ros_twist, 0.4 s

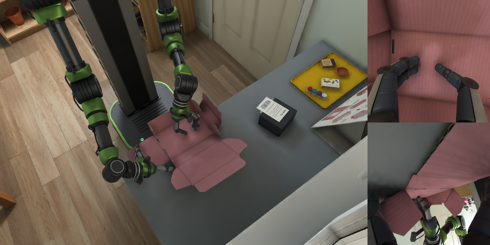R 545 -156 736, -39 63 -68, -88 -47 6, 126, tips 0 -103 127, 12 102 129, -12 102 129. L 517 27 740, 34 7 -94, -3 -100 -9, 31, tips 0 21 143, 12 -26 147, -12 -28 145. Base. Camera 1077 -255 1845, -47 22 -86, 55 83 -9

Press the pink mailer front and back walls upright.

right_twist: {linear: {x: -0.108, y: 0.070, z: 0.020}, angular: {x: 0.41, y: -0.29, z: -0.62}}
right_gripper: {position: 0.126}
right_thumb: {thumb_x: 0.000, thumb_y: 0.000, thumb_z: 0.000}
right_index: {index_x: 0.000, index_y: 0.000, index_z: 0.000}
right_middle: {middle_x: 0.000, middle_y: 0.000, middle_z: 0.000}
left_twist: {linear: {x: 0.000, y: 0.000, z: 0.000}, angular: {x: 0.00, y: 0.00, z: 0.00}}
left_gripper: {position: 0.036}
left_thumb: {thumb_x: 0.000, thumb_y: 0.000, thumb_z: 0.000}
left_index: {index_x: 0.000, index_y: 0.000, index_z: 0.000}
left_middle: {middle_x: 0.000, middle_y: 0.000, middle_z: 0.000}
cmd_vel: {linear: {x: 0.000, y: 0.000}, angular: {z: 0.000}}
